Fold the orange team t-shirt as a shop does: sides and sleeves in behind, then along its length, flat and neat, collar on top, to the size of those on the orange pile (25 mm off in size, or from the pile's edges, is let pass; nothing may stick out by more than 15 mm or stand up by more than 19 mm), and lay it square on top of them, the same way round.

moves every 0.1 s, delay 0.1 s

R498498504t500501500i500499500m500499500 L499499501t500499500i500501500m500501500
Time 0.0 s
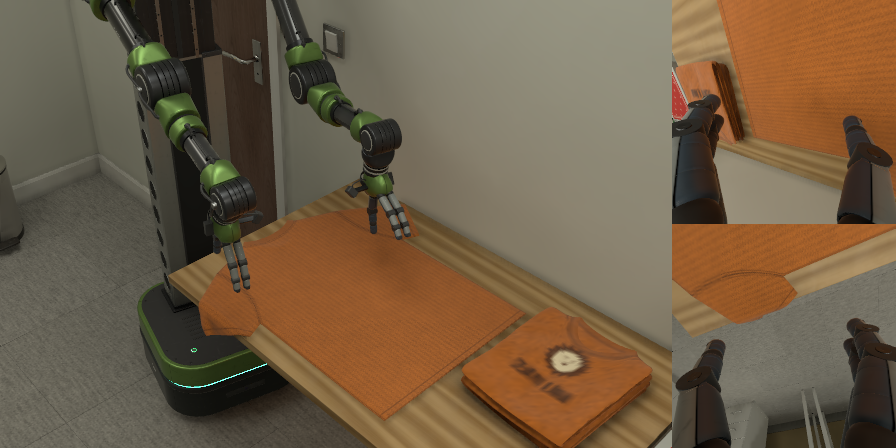C535 R441782609500600500546500411126t500425646i512574647m488574647e405695663 L531781642522588457460548578126t500575645i512426647m488426647e486725729

R498498503499499499500t500509500i500491500m500491500 L499498501500502499500t500491500i500509500m500509500
R499499501498496498500t500512500i500488500m500488500 L498497501500504499500t500488500i500512500m500512500
R500500500498494497500t500511499i500489499m500489499 L497497501499507498500t500489500i500511500m500511500
R500501499497492497500t500510499i500490499m500490499 L497496501499508497500t500489500i500511500m500511500
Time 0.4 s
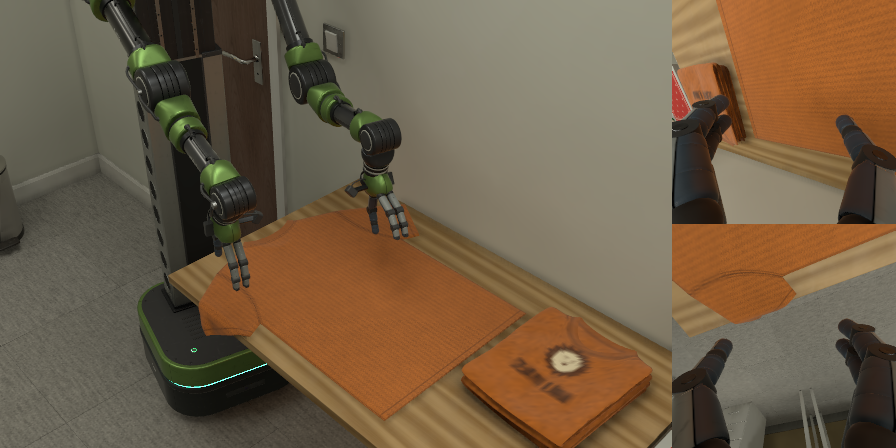C535 R441782609501600499548499412111t500435646i512563647m488563647e405697663 L531781642521588457462548579112t500565646i512436647m488436647e486726729

R501501498496492496500t500511500i500489500m500489500 L497496502499510496500t500489500i500511500m500511500
R501502497496491496500t500512500i500488500m500488500 L497496502499511496500t500489500i500511500m500511500
R501502497496490496500t500512500i500488500m500488500 L496495502500512496500t500489500i500511500m500511500
R501501496495489495500t500512500i500488500m500488500 L496495502500512496500t500489500i500511500m500511500
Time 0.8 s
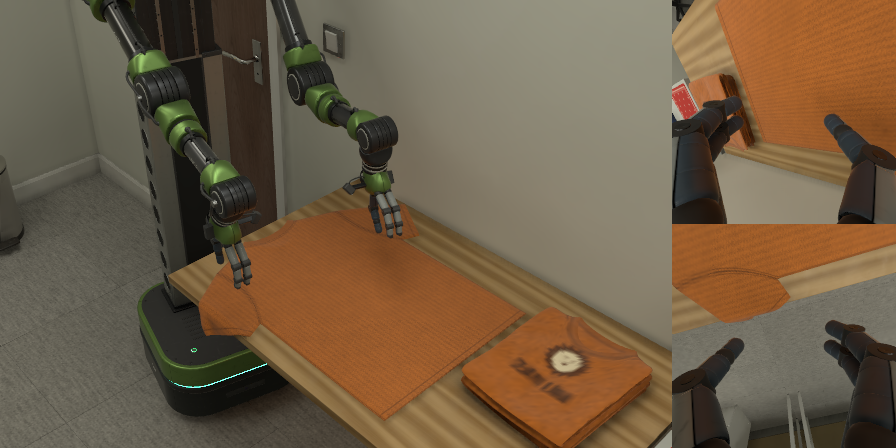C535 R442783607505600496556493417084t500449645i512550647m488550647e404701665 L530780642520586454473550582086t500552646i512449647m488449647e485727731

R501501497495488495500t500502500i500499500m500499500 L496495503500512496500t500489500i500511500m500511500
R501500497494486495500t500510500i500493500m500493500 L495495503500513495500t500496500i500503500m500503500
R501500497494484495500t500504500i500496500m500496500 L495494504500514495500t500486498i500511499m500511499
R500500498494483495500t500509499i500493499m500493499 L494493504500514495500t500496499i500503499m500503499
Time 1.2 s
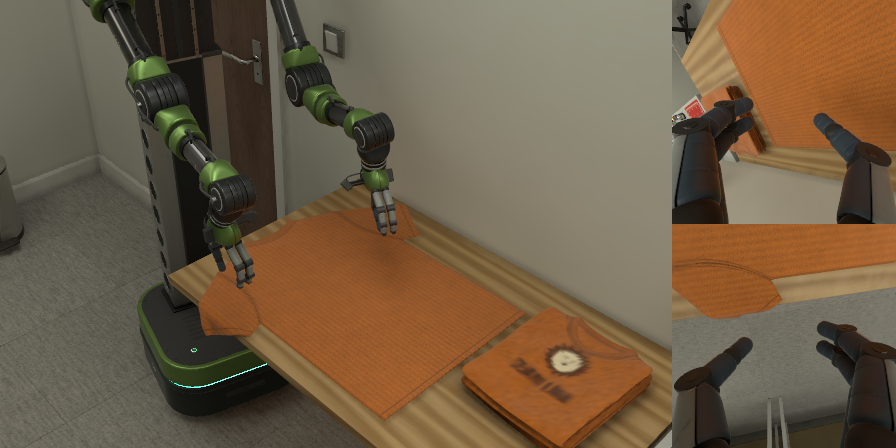C535 R443783605512599491566486426065t500459646i512541647m488541647e402707668 L529778642517585451487551585065t500541646i512459647m488459647e484729732

R499499498494482496500t500520496i500484498m500484498 L494494505501515495500t500485497i500512498m500512498
R498498499493481496500t500499500i500499500m500499500 L494494506502515495500t500504500i500498500m500498500
R497497501493479497500 L495494507502515494500t500506501
R495496502493479497500 L494493508502515494500
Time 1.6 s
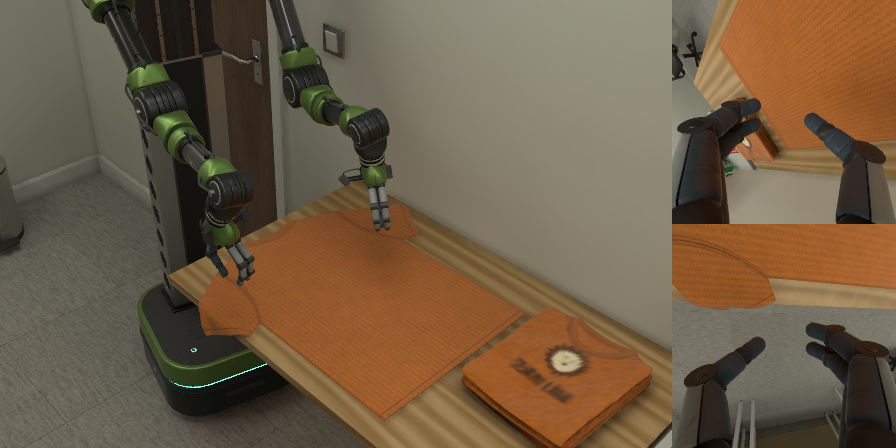C535 R443783604519597488579478443048t500468645i512533646m488533646e400714673 L528777644513585449504550586050t500533644i512466646m488466646e482731734

R494495504493479498500 L494494508502515494500
R492494505493480499500t500499500 L494494509503515494500
R491493507494481500500 L494494509503515494500
R490493507494481500500 L494494511504515494500
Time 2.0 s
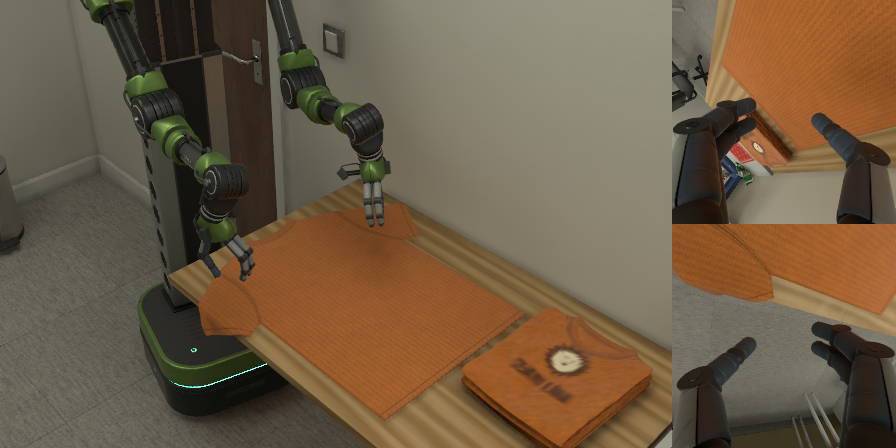C535 R442782605523596486588473462059t500461645i512537646m488537646e396722679 L526775646511586449520548585059t500539645i512463646m488463646e480733737

R489492508494482501500 L494494511504515494500
R488492510495483502500 L494493512504515495500
R487491511495484502500 L494493512504515495500
R486491511495484503500 L495493513505515495500
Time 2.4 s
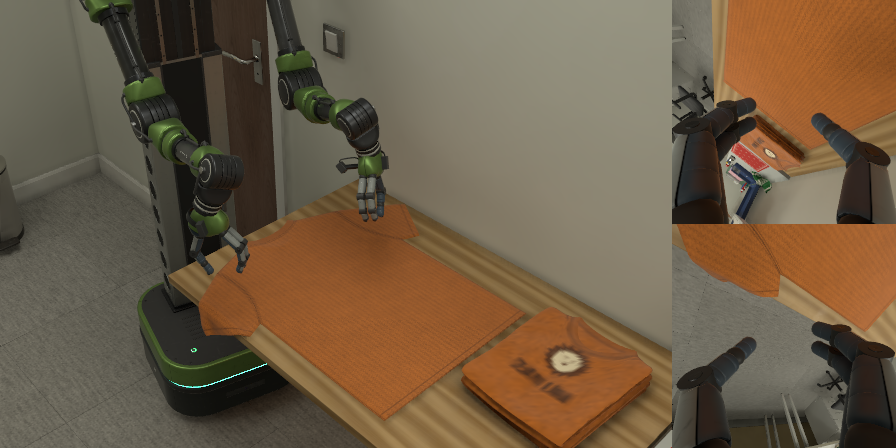C535 R438780607526595485595472485059t500461645i512537646m488537646e393728685 L524773650508587452539542582060t500539645i512463646m488463646e478735739

R486491511495485503500 L495494513505514494500
R485491512496486504500 L495494514505514494500
R485491512496487504500 L495494515506513494500
R485490512496487504500 L496494515506513495500
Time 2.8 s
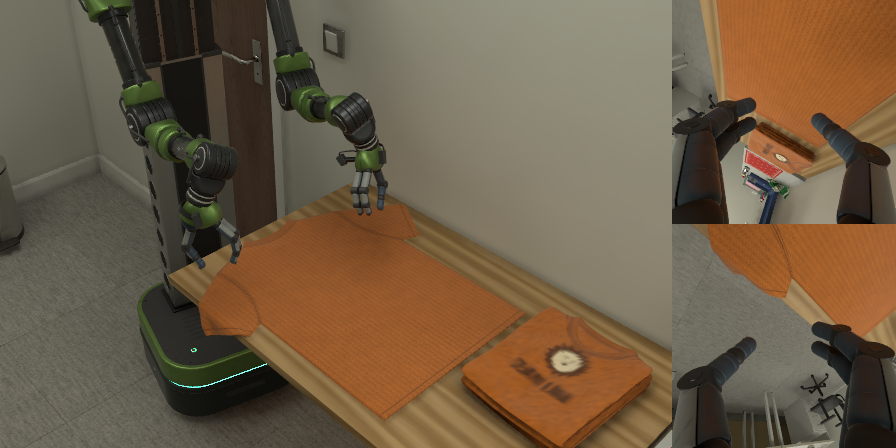C535 R434777611525596484597475502059t500461645i512537646m488537646e389733690 L523771654506589456555535576060t500539645i512463646m488463646e476737742

R484490512497488504500 L496493515506512495500
R484490513497488504500 L497494515506512495500
R484490513497489505500 L497494515506511495500
R483490513497490505500 L497494515506511495500
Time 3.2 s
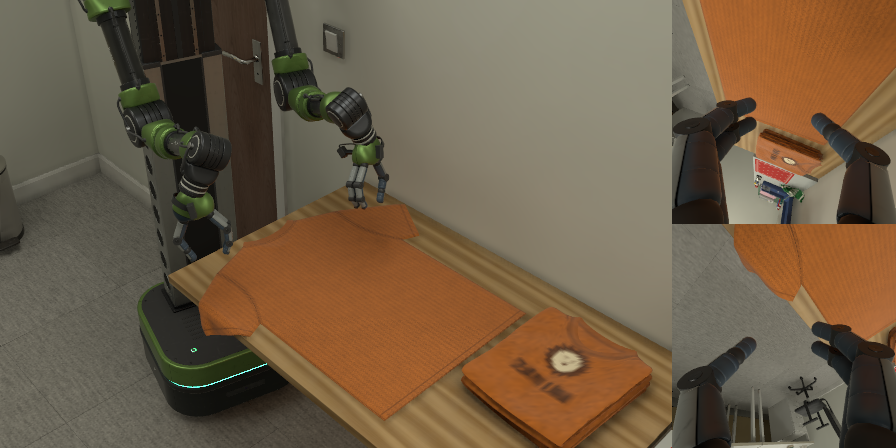C535 R430774614523596484597479515059t500461645i512537646m488537646e386737695 L522770658505592460565527571060t500539645i512463646m488463646e475739744

R484490512497491505500 L497494515506510496500
R484490512497491505500 L497494515506509496500
R484490512498491505500 L497494515506509496500
R484490512498492504500 L497494514506509496500
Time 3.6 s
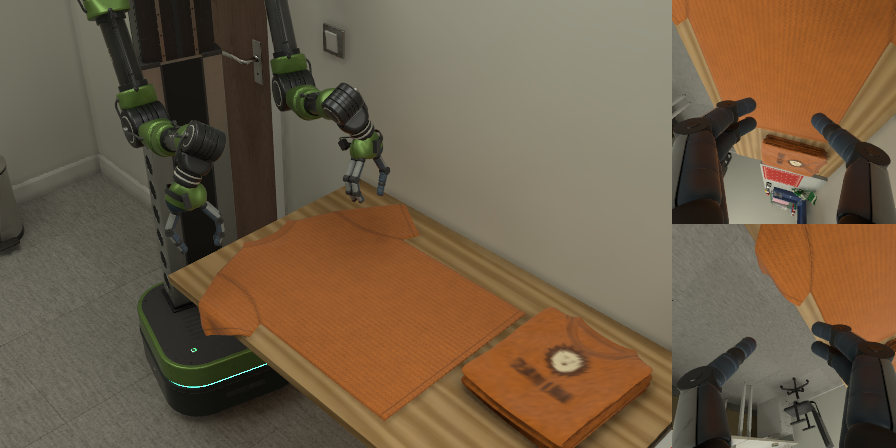C535 R424771618519597483595486527059t500461645i512537646m488537646e383740700 L521768663505594467575518563060t500539645i512463646m488463646e473740746

R485490512498493504500 L498494514506509496500
R485491512498493504500 L498494514506508496500
R486491511498494505500 L498494514505507497500
R486492511499494505500 L498494513505506497500
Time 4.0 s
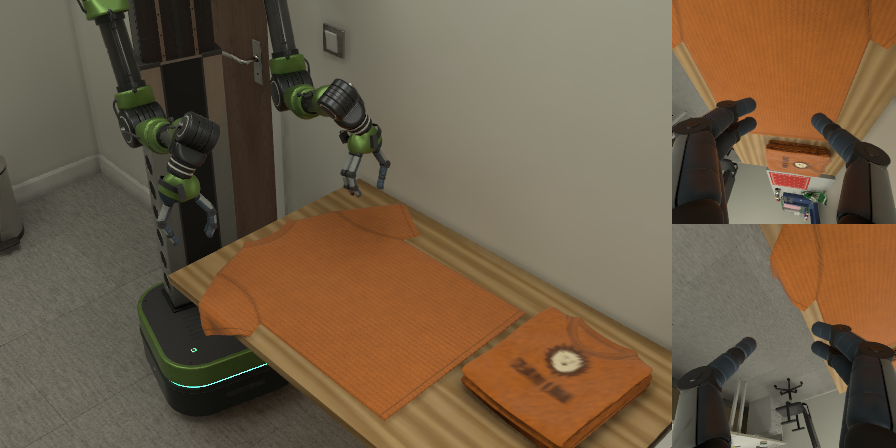C535 R419768622516597483593491535059t500461645i512537646m488537646e380742704 L520766668507596472582511557060t500539645i512463646m488463646e472741748

R487492510499495504500 L499495512505506497500
R487492509499495504500 L499495512505506497500
R488493509499495503500 L499495511505506497500
R489493509499495503500 L499495511504505498500
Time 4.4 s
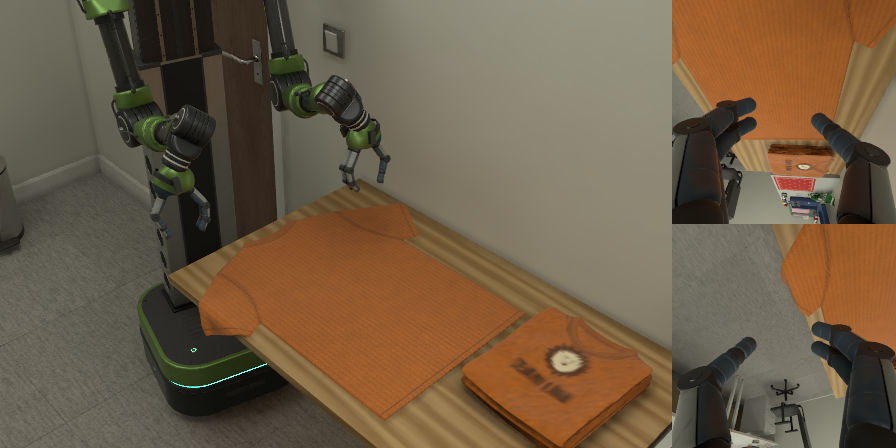C535 R415765625513598482591495541059t500461645i512537646m488537646e378744707 L520765671508597477586505552060t500539645i512463646m488463646e471742750

R489493508499496503500 L499496510504504498500
R490494508499497503500 L499496510503504498500
R492495506499497502500 L499497508503503498500
hold
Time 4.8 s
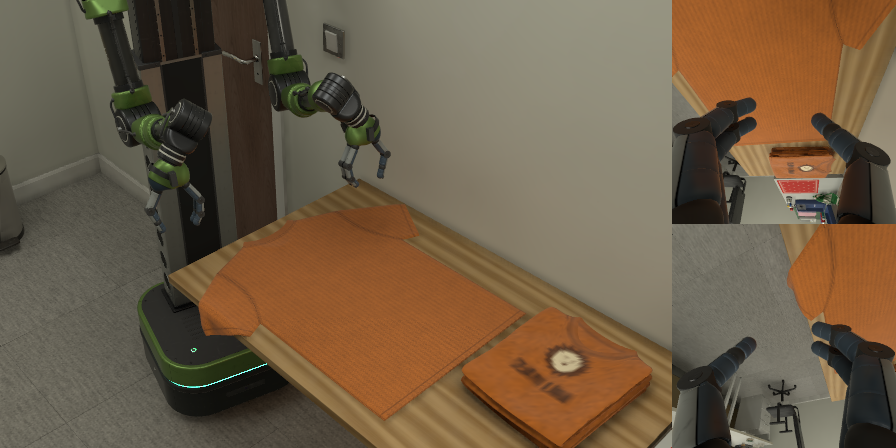C535 R412764627510598482589499545059t500461645i512537646m488537646e377745710 L520763674509598481588501547060t500539645i512463646m488463646e471742751

hold
hold
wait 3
R499499502 L499498501
L499498502
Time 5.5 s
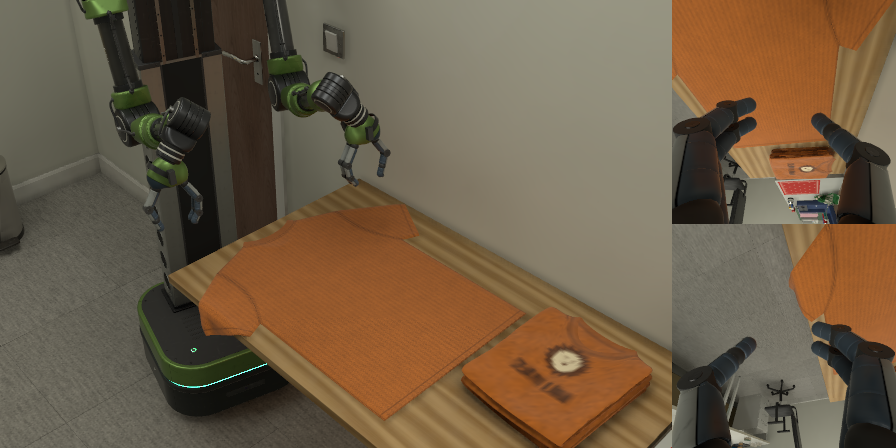C535 R411763628510598482589500546059t500461645i512537646m488537646e376745711 L520763675510598482589500546060t500539645i512463646m488463646e470743752

R499499502
hold
hold
hold
B500498501
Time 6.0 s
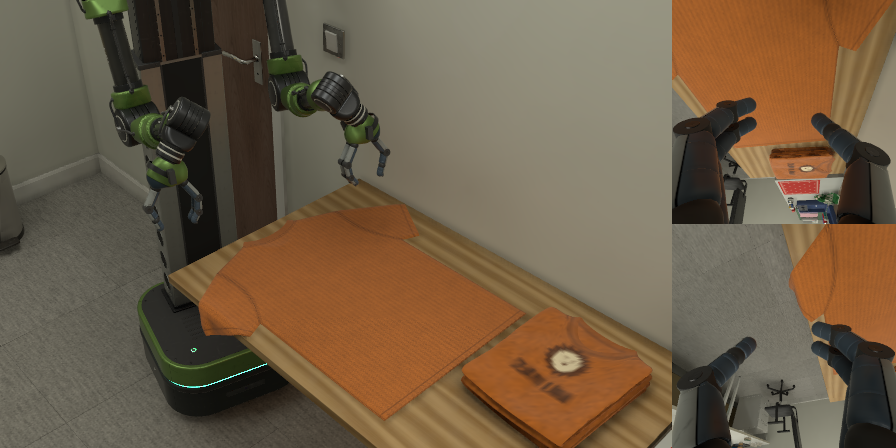C535 R411763628510598482589499546059t500461645i512537646m488537646e376745711 L520763675510598482589500546060t500539645i512463646m488463646e470743752

B501493503
R499499501 B502486507
B503479511
R497500499500500500500 B505473514
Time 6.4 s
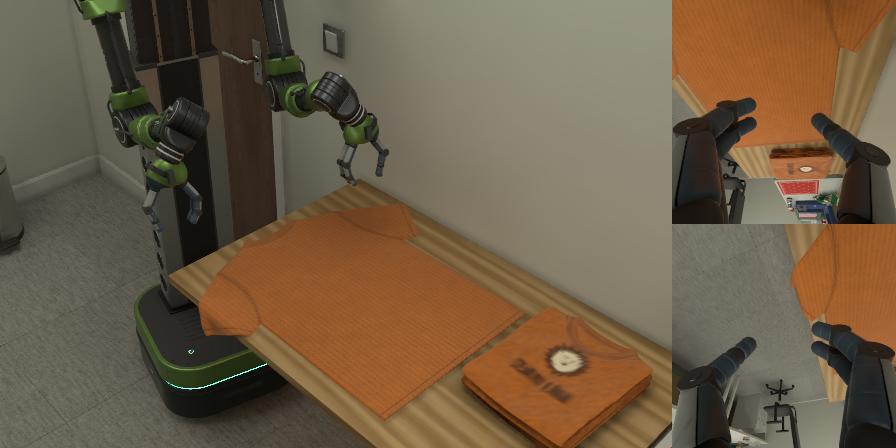C535 R410763627510598482588500547059t500461645i512537646m488537646e374745709 L519763675510598482588500547060t500539645i512463646m488463646e468743751

B506466516
B506460519
B507455522
B509451525
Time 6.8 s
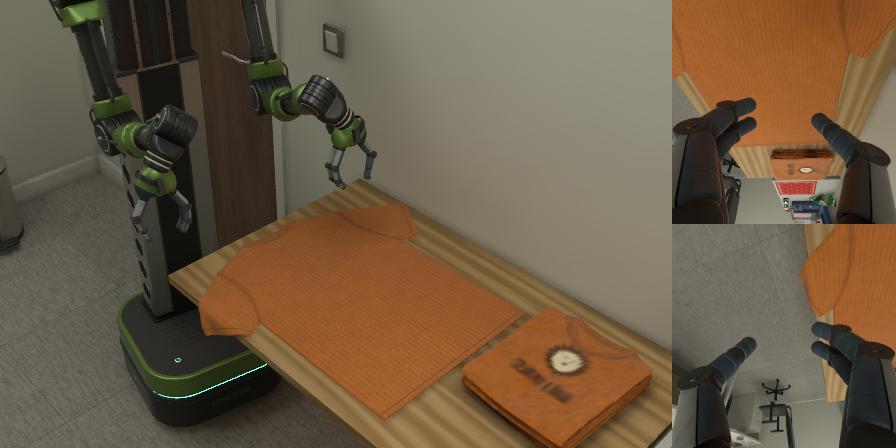C535 R405763617511598482585500552059t500461645i512537646m488537646e366745699 L511763672511598482585500552060t500539645i512463646m488463646e458743745

B510446528
B510442529
R498500499 B511438530
B511435532
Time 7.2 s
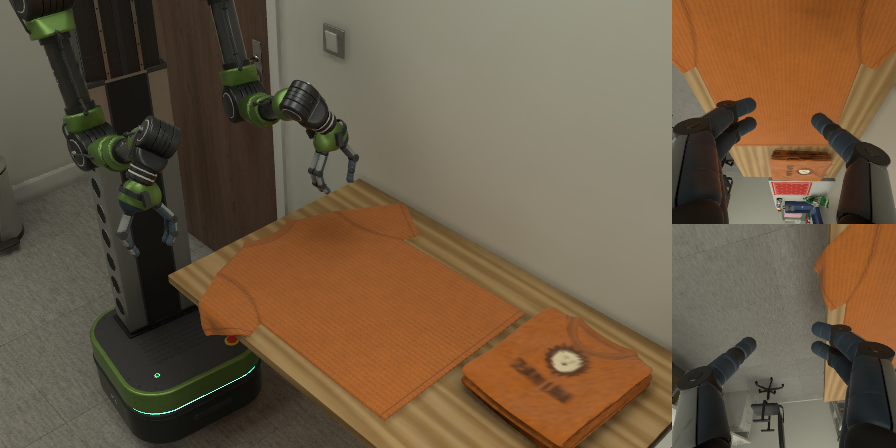C535 R400763605512598483581500559059t500461645i512537646m488537646e354745681 L502763667512598483581500559060t500539645i512463646m488463646e441743735

B512433534
B512433534
B512432534
B512432534
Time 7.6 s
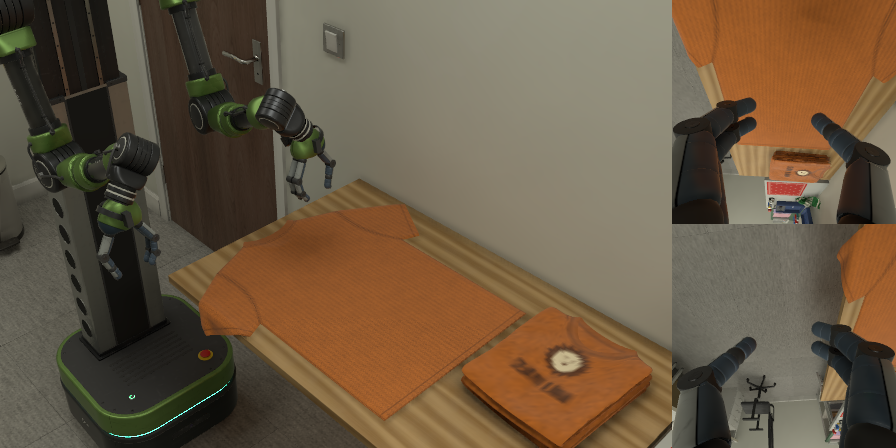C535 R394763585514598485574500567059t500461645i512537646m488537646e341745659 L487763658514598485574500568060t500539645i512463646m488463646e422743721

B512433534
B512434533
B511436532
B511439530
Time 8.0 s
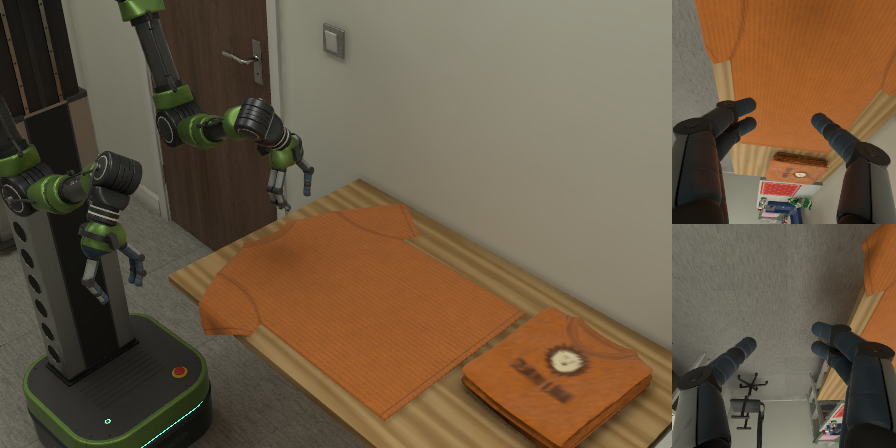C535 R390763566516598486566500575059t500461645i512537646m488537646e330745634 L476763649516598486566500575060t500539645i512463646m488463646e404743705

B510443528
B509447527
B508451525
B508456522
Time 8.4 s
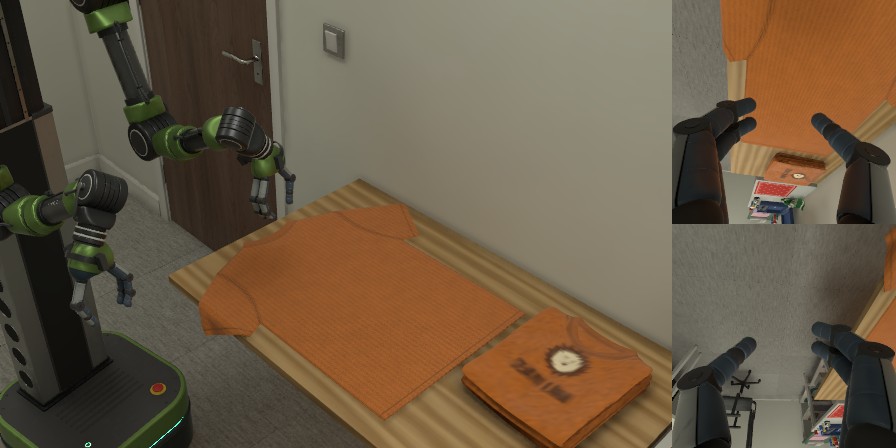C535 R389763551517598488560500580059t500461645i512537646m488537646e322745613 L466763641517598488560500580060t500539645i512463646m488463646e390743690

B506462519
B505468516
B504474513
B503481509
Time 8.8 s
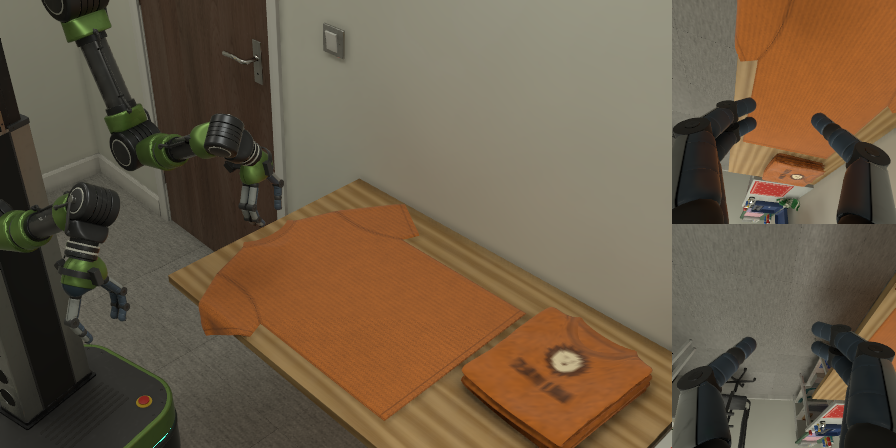C535 R388763540518598489555500583059t500461645i512537646m488537646e319745598 L461763635518598489555500583060t500539645i512463646m488463646e382743679

B502488506
B501495503
hold
hold
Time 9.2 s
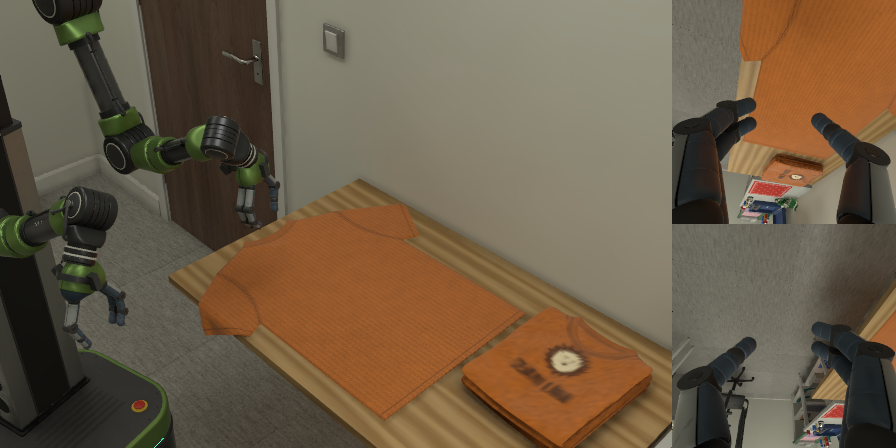C535 R389763538518598489554500584059t500461645i512537646m488537646e318745593 L460763633518598489554500584060t500539645i512463646m488463646e379743675

hold
hold
hold
B501499501
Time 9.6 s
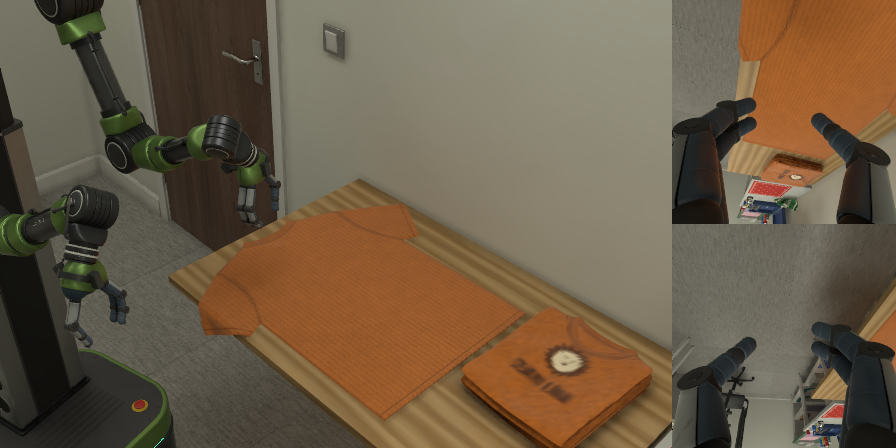C535 R389763538518598489554500584059t500461645i512537646m488537646e318745593 L460763634518598489554500584060t500539645i512463646m488463646e379743675

B503496504
B507492510
B511487516
B515482521
